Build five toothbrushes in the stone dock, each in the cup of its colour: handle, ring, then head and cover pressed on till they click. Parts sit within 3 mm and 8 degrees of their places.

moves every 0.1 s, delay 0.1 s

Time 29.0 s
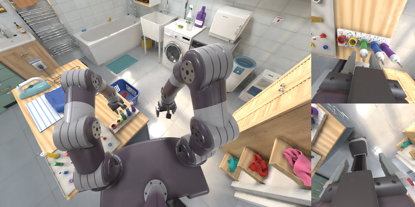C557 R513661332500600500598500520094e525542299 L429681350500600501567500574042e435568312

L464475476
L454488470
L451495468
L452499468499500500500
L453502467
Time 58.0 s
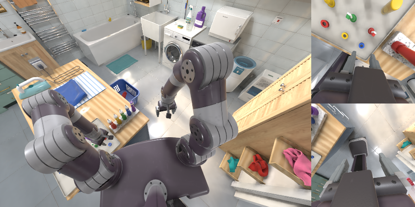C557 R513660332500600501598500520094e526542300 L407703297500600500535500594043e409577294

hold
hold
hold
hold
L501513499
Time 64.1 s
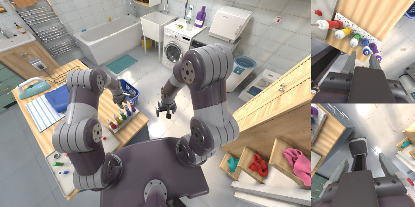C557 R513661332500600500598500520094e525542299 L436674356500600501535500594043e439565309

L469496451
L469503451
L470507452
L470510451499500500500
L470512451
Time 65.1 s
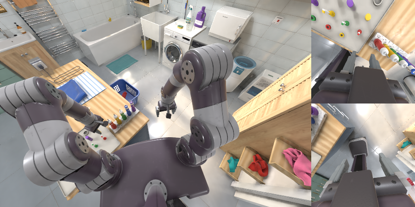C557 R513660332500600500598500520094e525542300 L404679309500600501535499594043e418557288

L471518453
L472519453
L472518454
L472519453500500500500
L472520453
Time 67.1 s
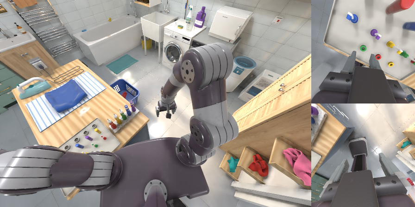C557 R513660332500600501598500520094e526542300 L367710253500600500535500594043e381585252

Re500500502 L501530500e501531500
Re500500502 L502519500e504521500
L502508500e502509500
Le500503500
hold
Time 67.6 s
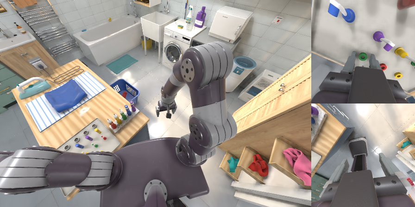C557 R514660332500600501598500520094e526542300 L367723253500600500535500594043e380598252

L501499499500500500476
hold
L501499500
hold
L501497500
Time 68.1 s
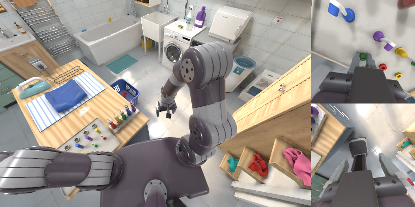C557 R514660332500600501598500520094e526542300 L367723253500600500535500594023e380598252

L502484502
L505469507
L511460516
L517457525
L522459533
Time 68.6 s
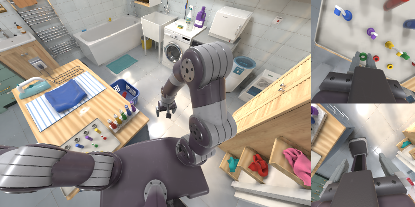C557 R514660332500600501598500520094e526542301 L370711258500600500535500594023e384588255

L524463537
L525467540
L526470541
L528472542
L528474543
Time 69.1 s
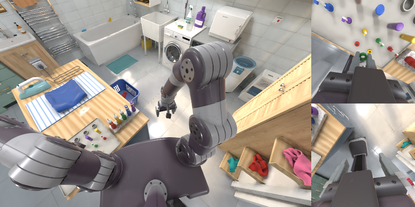C557 R513660332500600501598500520094e525542300 L383693277499600500535501594023e397569269

L529476544
L529478545
L529479546500500500500
L530481546
L530483547
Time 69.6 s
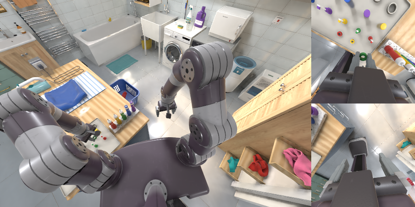C557 R513660332500600501598500520094e525542300 L397681301499600499535501594023e413560282

L530485547
L530486548
L531488548
L531491548
L531495548
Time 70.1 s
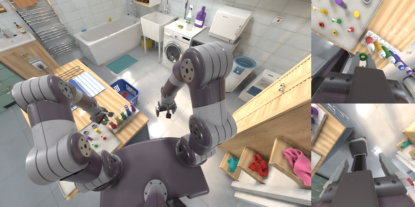C557 R513660332500600501598500520094e525542300 L413674325499600499535501594023e426557292

L531498549
L530502546
L525504539
L519504530
L511502516
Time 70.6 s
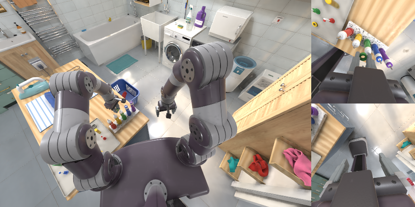C557 R513660332500600501598500520094e525542300 L427674348500600499535501594023e434563304

L505501505501500500500
hold
hold
L500507498
L501514498
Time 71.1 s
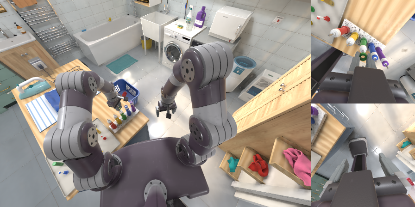C557 R513660332500600501598500520094e525542300 L429675351500600500535500594023e436565306

L501516498
L500513498
L500510499
L500508499
L501507499
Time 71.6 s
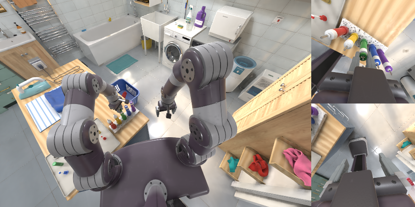C557 R513660332500600501598500520094e525542300 L430683350500600500535500594023e435570309

L500507499
L500504499
L500501499
hold
hold
L500501499500500500520
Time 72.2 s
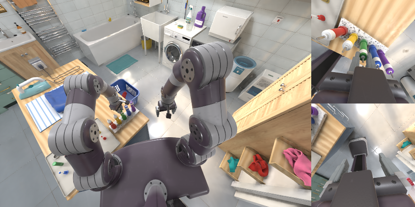C557 R513660332500600501598500520094e525542300 L429685351500600500535500594023e435572310

hold
hold
hold
L500490497
L499476496
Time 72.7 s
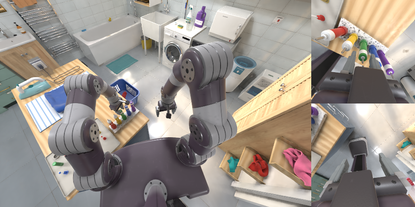C557 R513660332500600501598500520094e525542300 L430685350500600500535500594043e435572310

L495467488
L487466474
L480475461
L476488453
L475500449
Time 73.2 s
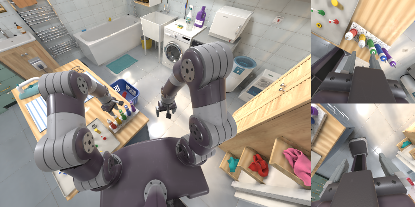C557 R513660332500600500598500520094e525542300 L423671339500600501535499594043e433560299

L475508449
L476514451
L477518451
Re500500501 L477521451e479510485
L477524452
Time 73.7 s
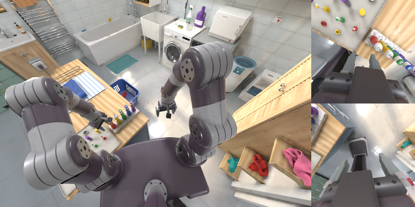C557 R513660332500600500598500520094e525542300 L410678314500600501535499594043e425557289

L478527454
L480530456
L481533458
Re500500501 L481535461500500500500e472532483
Re500500502 L484534465e481533478
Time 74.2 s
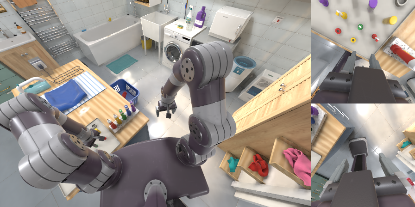C557 R513660332500600501598500520094e525541300 L398693291500600500535500594043e410566283

Re499500502 L487528473e491529478
Re499500502 L493518482e496519486
L497508491
hold
hold
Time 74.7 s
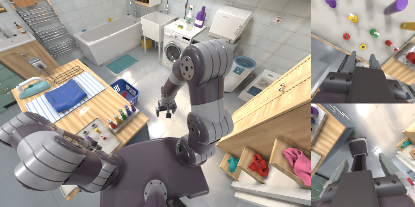C557 R513660332500600501598500520094e525541301 L393704282500600500535500594043e404578275

hold
Re500500501 L501513499e500514501
Re500500502 L501527499e499528501
Re500500502 L501536499e495536503
Re500500502 L501536500e493536505
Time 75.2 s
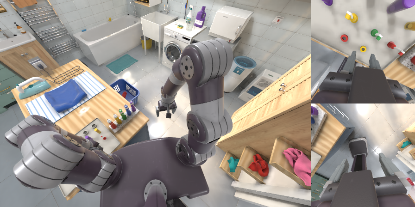C557 R513660332500600500598500520094e525541301 L393711282500600500535500594043e403584276

Re500499501 L501529500e494529504
Re499500501 L501520499e498520501
L501509499
L501502499
hold
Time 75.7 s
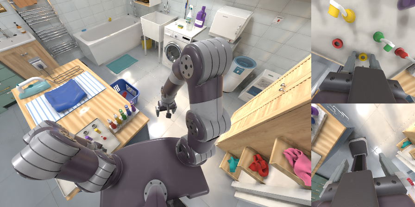C557 R513660332500600501598500520094e525540302 L393723282500600500535500594043e401597277

L501499499500500500476
hold
hold
hold
L501497500
Re500501500 L502483502e501484502
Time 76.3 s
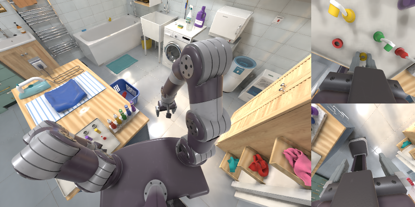C557 R513660332500600501598500520094e525540302 L393723282500600500535500594023e401597277

Re500500499 L503467505e502468505
Re500500498 L506455512e504456511
Re500500498 L509450520e507452518
Re500500498 L512451527e510452524
Re500500498 L515454532e520457521
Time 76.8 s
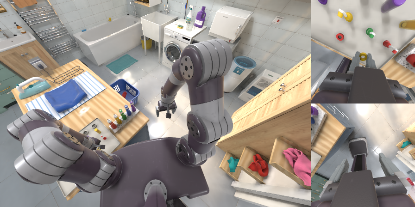C557 R513660332500600501598500520094e525541302 L395706287499600500535500594023e403580281

Re500500498 L517457537e531463514
Re500500498 L517459540e537469507
L519462542500500500500
L521466544
L522471548
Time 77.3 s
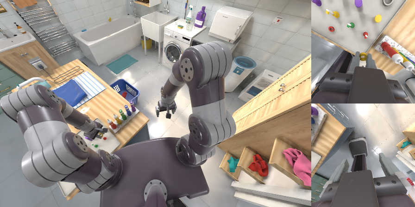C557 R513660332500600501598500520094e525542301 L404685306499600500535500594023e417562288

L522476550
L523483551
L523490551
L520499544
L516504533
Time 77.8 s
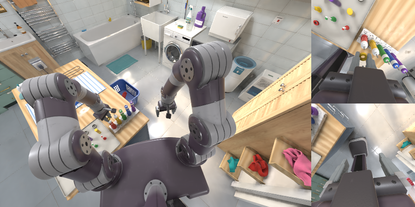C557 R513660332500600501598500520094e525542301 L416674331500600499535501594023e428559296

L509504518501500500500
hold
hold
hold
L501507499
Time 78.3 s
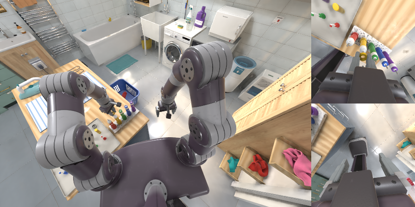C557 R513660332500600501598500520094e525542300 L420676340500600500535500594023e430562301

L501514499
L501516499
L501513499
L501509498
L500507499
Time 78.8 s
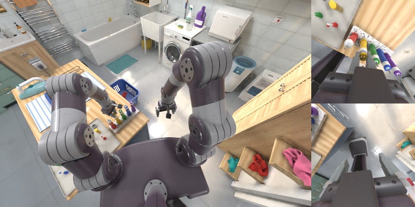C557 R513660332500600500598500520094e525542300 L420682340500600500535500594023e430566304

L500507499
L501508499
hold
L500501499
hold
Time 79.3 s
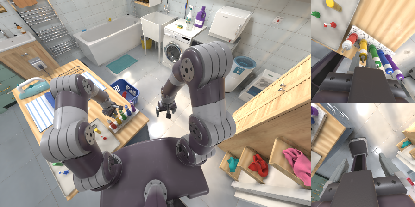C557 R513660332500600501598500520094e525542301 L420685341500600500535500594023e429569306

hold
L500501499500500500520
hold
hold
hold
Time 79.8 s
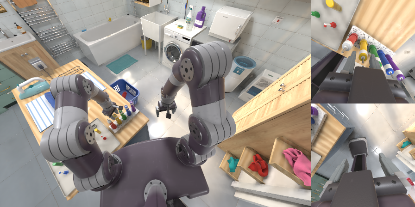C557 R513660332500600500598500520094e525542301 L420686340500600500535500594043e429569306

L501496498
L500482497
L498468495
L491464482
L483470467
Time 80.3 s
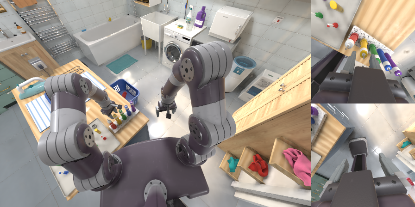C557 R513660332500600500598500520094e525542300 L420679339500600500535500594043e430564302

L477487456
L475505451
L474518450
L475523451
L476525451
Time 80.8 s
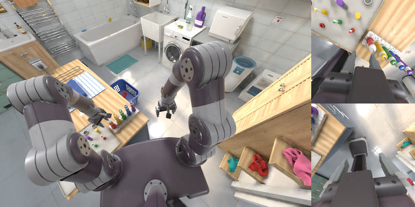C557 R513660332500600501598500520094e525542301 L408676319500600501535499594043e423557290

L477526452
L477528452
L477528452
L477528453500500500500
Re500500499 L477527453e473525471
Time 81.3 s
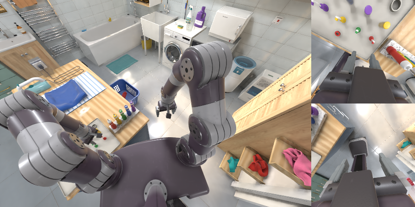C557 R513660332500600501598500520094e525542301 L395690295500600500535500594043e407565283

Re499500499 L476526452e480526463
L477522453e480523465
Re499500501 L480517459e481517470
L485512468
L491506482
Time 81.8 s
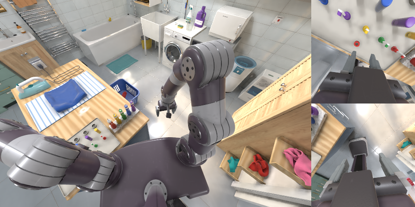C557 R513659332500600501598500520094e525541301 L383701272501600500535499594043e394576268

L497502493
hold
hold
hold
L501499499
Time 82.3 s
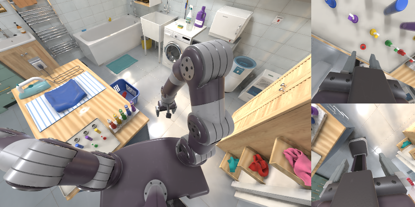C557 R513660332500600501598500520094e525541301 L380704267500600500535500594043e392578264

L501507499
Re500500501 L501520499e499520500
Re500500502 L501531499e501532500
Re500500502 L501536500e502537500
Re500500502 L502533500e502534500
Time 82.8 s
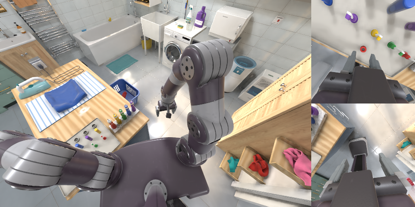C557 R513659332500600501598500520094e525541301 L380711267500600500535500594043e392586264

Re500500502 L502524500e504525499
L501514499e503515499
L501505499e501506499
Le500501500
hold
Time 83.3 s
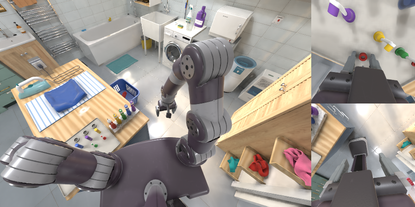C557 R513659332500600501598500520094e525540301 L380722267500600500535500594043e393597264

L501499500500500500476
hold
hold
hold
L501492501
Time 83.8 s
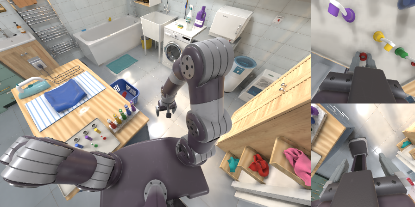C557 R513659332500600501598500520094e525540301 L380722267500600500535500594023e393597264

L502479503
L505467509
L510460518
L514458526
L516460532
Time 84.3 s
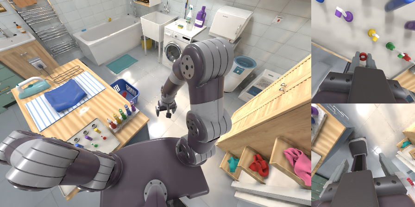C557 R514659332500600501598500520094e525540301 L382710272500600500535500594023e398586266

L517463535
L518465537
L519468537
L520469538
L520471540
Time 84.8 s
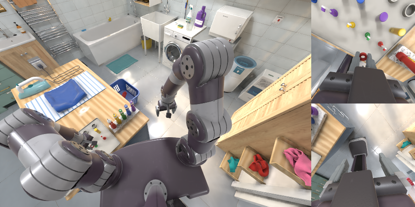C557 R513659332500600501598500520094e525540301 L391691289499600500535501594023e411569274

L521473542500500500500
L521475543
L521477544
L521482545
L522486545
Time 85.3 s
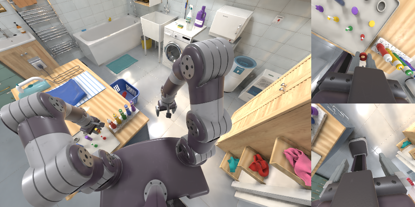C557 R513659332500600501598500520094e525540301 L401678311499600499535501594023e423562281

L520491541
L517497533
L512500521
L506500510
hold
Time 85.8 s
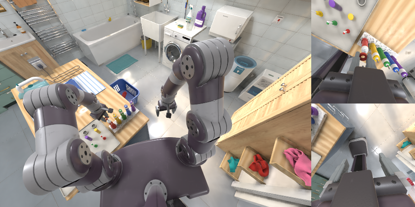C557 R513659332500600501598500520094e525540301 L410674330500600499535501594023e427563290

hold
hold
L501507499
Re500500501 L502514499e499511504
L502516498
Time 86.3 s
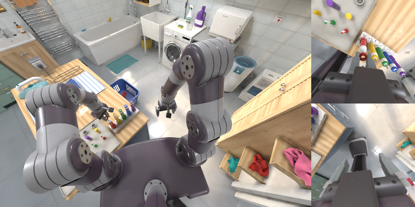C557 R513659332500600501598500520094e525540301 L411675331500600500535500594023e427564291

L501513498
L501510498
L501507499
L500507500
L500507499
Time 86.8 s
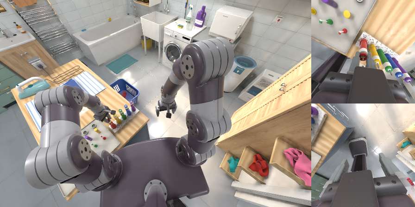C557 R513659332500600501598500520094e525540301 L411682330500600500535500594023e427568293

L501504499
L501501499
hold
hold
L500501499500500500520
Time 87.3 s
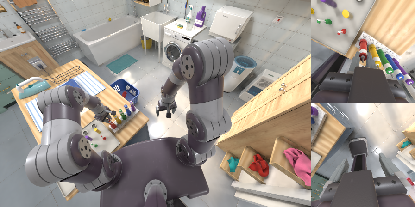C557 R513659332500600501598500520094e525540301 L411684331500600500535500594023e426570294

hold
hold
hold
L501496498
L500485497
